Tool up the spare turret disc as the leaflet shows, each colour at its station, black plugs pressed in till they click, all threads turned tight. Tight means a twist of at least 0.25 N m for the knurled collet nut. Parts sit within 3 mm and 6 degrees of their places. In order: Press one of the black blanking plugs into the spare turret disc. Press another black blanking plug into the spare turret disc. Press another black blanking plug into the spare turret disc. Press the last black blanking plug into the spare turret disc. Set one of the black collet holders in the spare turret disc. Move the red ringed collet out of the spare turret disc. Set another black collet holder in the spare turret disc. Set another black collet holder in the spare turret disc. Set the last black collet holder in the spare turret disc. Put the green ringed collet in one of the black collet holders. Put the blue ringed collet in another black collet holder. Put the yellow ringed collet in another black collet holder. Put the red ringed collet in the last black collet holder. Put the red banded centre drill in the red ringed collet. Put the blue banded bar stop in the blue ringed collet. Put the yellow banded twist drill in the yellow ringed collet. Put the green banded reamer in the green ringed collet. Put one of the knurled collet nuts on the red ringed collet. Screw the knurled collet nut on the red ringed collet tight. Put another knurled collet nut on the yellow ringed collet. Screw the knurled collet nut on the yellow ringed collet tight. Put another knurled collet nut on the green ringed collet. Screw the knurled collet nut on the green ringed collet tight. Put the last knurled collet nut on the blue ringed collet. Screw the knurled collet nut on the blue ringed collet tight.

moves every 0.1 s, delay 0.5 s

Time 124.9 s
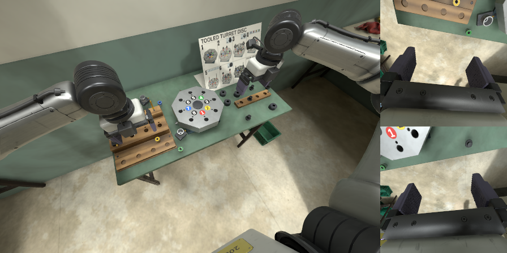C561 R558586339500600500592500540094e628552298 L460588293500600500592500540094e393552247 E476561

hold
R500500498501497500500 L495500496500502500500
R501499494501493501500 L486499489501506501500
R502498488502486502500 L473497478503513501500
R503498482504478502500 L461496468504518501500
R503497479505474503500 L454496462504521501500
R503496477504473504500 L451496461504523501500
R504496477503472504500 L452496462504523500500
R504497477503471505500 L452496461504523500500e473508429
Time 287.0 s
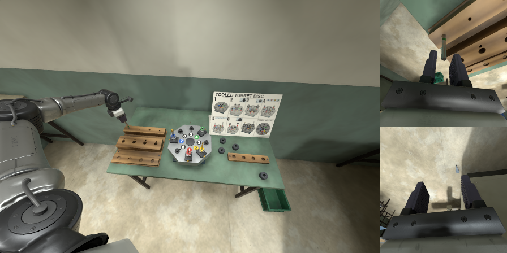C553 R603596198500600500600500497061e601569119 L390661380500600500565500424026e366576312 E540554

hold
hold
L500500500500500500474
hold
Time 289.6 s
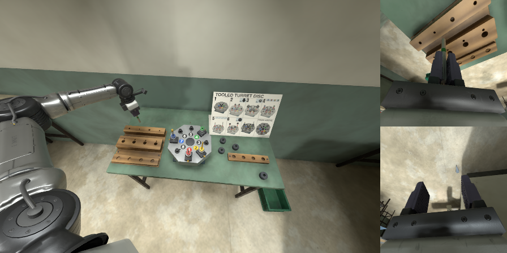C553 R603596198500600500600500497061e601569119 L423641376500600500565500424009e372578317 E540554

L560495491
L560494492
L559494492
L560494492e549506514
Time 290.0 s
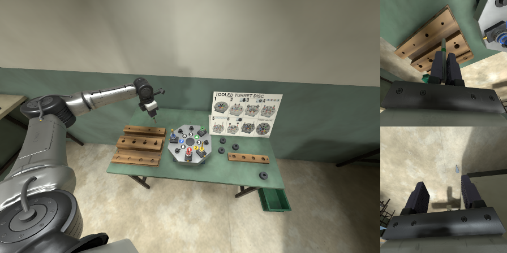C553 R603595198500600500600500497061e602569119 L450638372500600501565500424009e385584326 E540554

L560495492e551503512
L559495492
L556498492
L551501492
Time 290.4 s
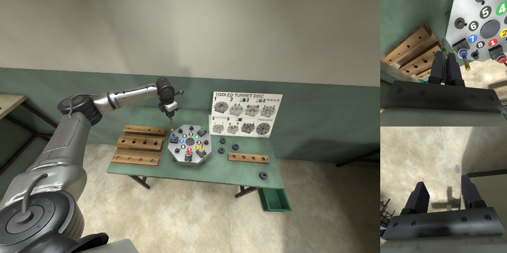C553 R603595198500600500600500497061e602569119 L476636369500600500565500424009e405589334 E540554

L538504494
L522507497
L508505499
L502502500
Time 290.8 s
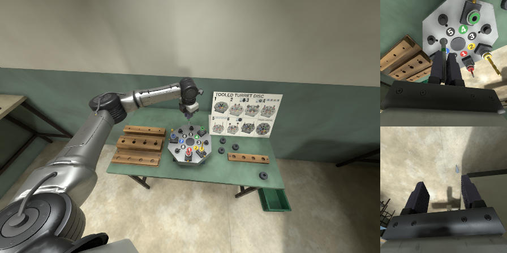C553 R603596198500600500600500497061e601569119 L502634365500600500565500424009e427591338 E540554

hold
hold
L500502500
L500504501
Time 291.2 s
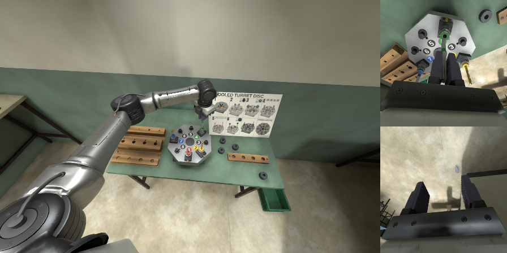C553 R603595198500600500600500497061e601569119 L516636363500600500565500424009e438593338 E540554

L500506501
L500507500
L500510500
L500513500
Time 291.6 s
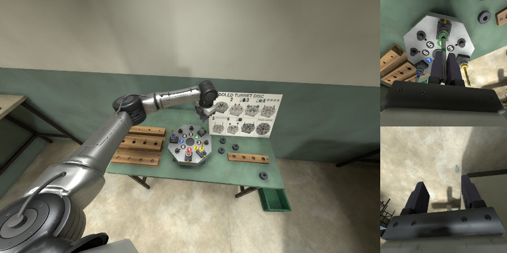C553 R603595198500600500600500497061e601569119 L516636363500600500565500424009e438593338 E540554

L500515500
L500515500
L500512500
L500509500
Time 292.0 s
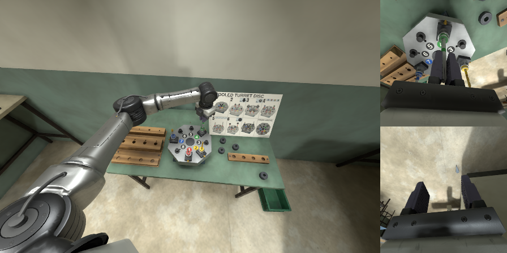C553 R603595198500600500600500497061e601569119 L516639364500600500565500424009e439595338 E540554

L500505501
hold
L500500500
hold
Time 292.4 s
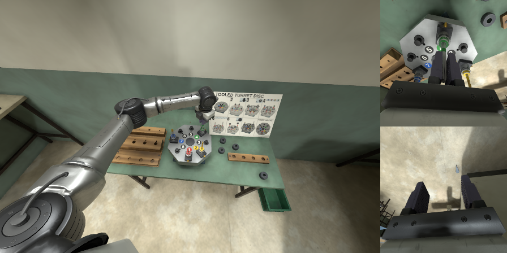C553 R603595198500600500600500497061e601569119 L516645363500600500565500424009e439597337 E540554

L500500500500500500510
L500500500500500500509
hold
hold
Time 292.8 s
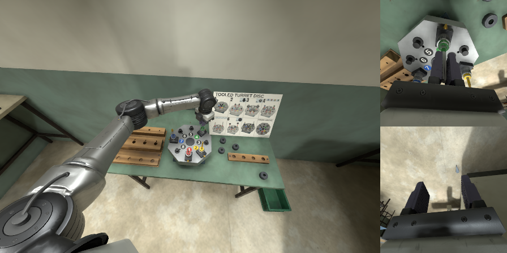C553 R603595198500600500600500497061e601569119 L516647364500600500565500424009e439598337 E540554

hold
L500494501
L500486501
R500500500 L500476500e499488503
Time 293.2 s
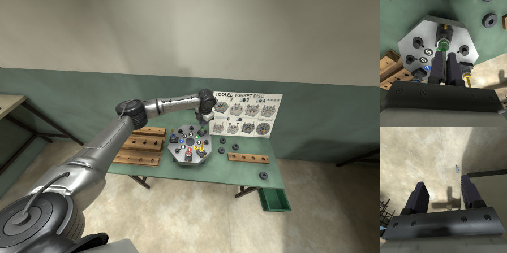C553 R603595198500600500600500497061e601569119 L516647364500600500565500424018e439598337 E540554

L500469500e499483504
L500467500
L500471500500500500540
L500480500500500500540
